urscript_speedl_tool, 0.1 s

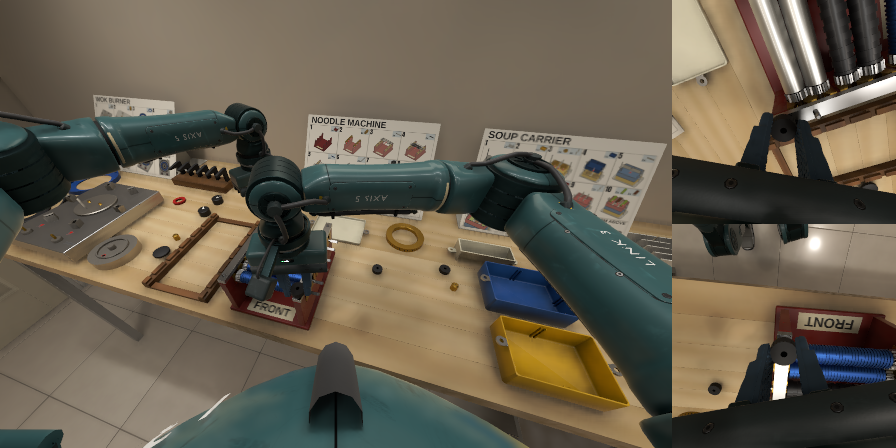R -69 353 221, 0 100 0, -100 0 -6, 24. L -172 351 445, 0 100 -1, -75 -1 -66, 24. Base. Head 0 42. Camera 493, 0 67 74, 100 0 0

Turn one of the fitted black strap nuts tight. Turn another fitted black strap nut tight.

speedl(in_tool([0.000, 0.000, 0.000, 0.04, 0.00, 2.17]), a=5) # right
rq_move(255) # right
speedl(in_tool([0.000, 0.004, 0.001, -0.02, 0.01, 2.16]), a=5) # left
rq_move(255) # left
set_base([0.000, 0.000, 0.00])
set_head([0.00, 0.00])
